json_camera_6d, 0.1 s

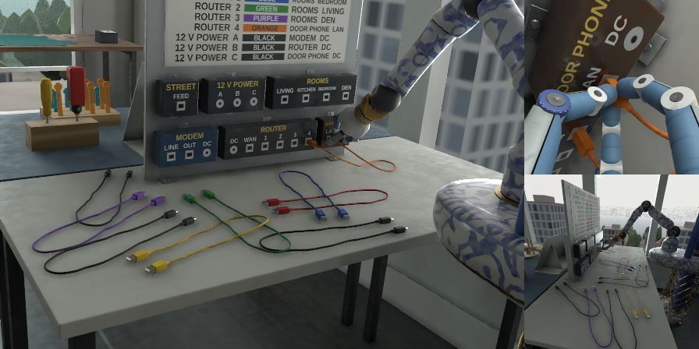R 208 -107 1711, -40 34 85, 27 93 -24, 4, tips 0 -3 143, 11 7 145, -13 7 145. Base. Camera 1315, 7 -95 -32
{"arm": {"position": [0.208, -0.107, 1.711], "rotation": [0.875, -0.127, 0.467, 0.266, 0.932, -0.245], "gripper": 0.004, "thumb": [0.000, -0.003, 0.143], "index": [0.011, 0.007, 0.145], "middle": [-0.013, 0.007, 0.145]}, "base": [0.000, 0.000, 0.000]}

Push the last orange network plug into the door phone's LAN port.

{"arm": {"position": [0.204, -0.108, 1.717], "rotation": [0.876, -0.128, 0.465, 0.264, 0.935, -0.239], "gripper": 0.015, "thumb": [0.000, 0.012, 0.132], "index": [-0.015, -0.009, 0.124], "middle": [0.015, -0.008, 0.124]}, "base": [0.000, 0.000, 0.000]}
